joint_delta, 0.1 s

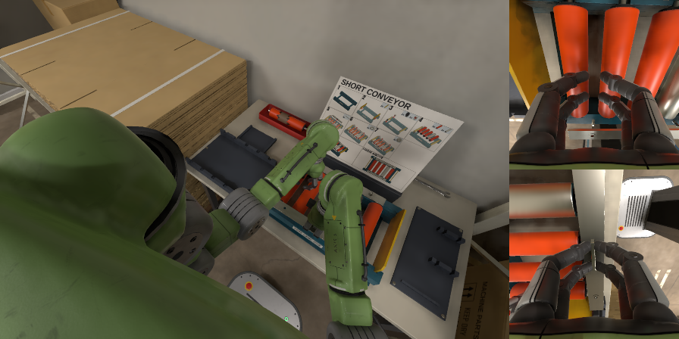R joints -35 -23 68 67 121 146 -23, 387 18 127, 0 0 -100, -100 1 0, 0, tips 19 -9 146, 18 6 146, -18 7 146, -18 -8 146. L joints -9 -7 68 45 49 -133 147, 522 131 121, 0 0 -100, 0 -100 0, 14, tips 19 15 146, 18 -15 147, -18 -15 146, -18 15 146. Torso joints 766. Base. Camera 90 43 796, 44 34 -83, 60 -80 0

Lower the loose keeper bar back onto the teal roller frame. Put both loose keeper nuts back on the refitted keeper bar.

R500497508499495506495500t500524487i499461471m499466478r499539471 L500500502502506492506501t500500501i500500500m500500500r500500500 T497 B500500500
